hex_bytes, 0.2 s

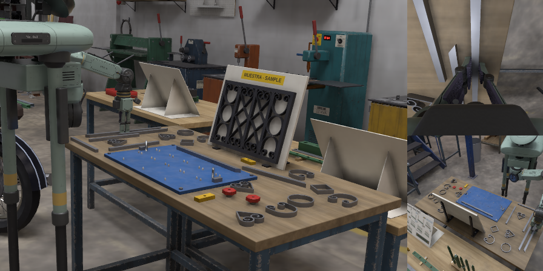R -345 498 2298, 0 100 0, -60 0 80, 14. Base. Camera 1359, 1 22 98, 100 -4 0

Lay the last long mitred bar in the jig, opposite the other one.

8007FF78D800800800FFF800800800
